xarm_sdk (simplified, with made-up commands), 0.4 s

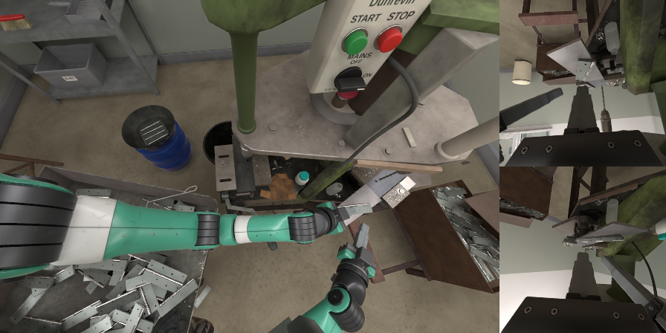R 538 -114 715, 86 29 -42, -33 94 -2, 0. L 539 -54 718, 80 -23 -56, 27 96 -2, 0. Base. Camera 229 48 1296, 19 31 -93, 85 -52 0
right.set_servo_cartesian([537.6, -113.6, 715.2, -177.3, 65.4, -158.4])
right.set_gripper_position(0)
left.set_servo_cartesian([538.8, -53.9, 717.7, -177.8, 56.1, 166.3])
left.set_gripper_position(0)
base.move(0.0, 0.0, 0.0)

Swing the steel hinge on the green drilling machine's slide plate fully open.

right.set_servo_cartesian([551.7, -92.8, 682.0, -161.3, 75.3, -139.2])
left.set_servo_cartesian([579.2, -39.5, 686.1, -172.6, 53.8, 171.7])
base.move(0.0, 0.2, 0.0)
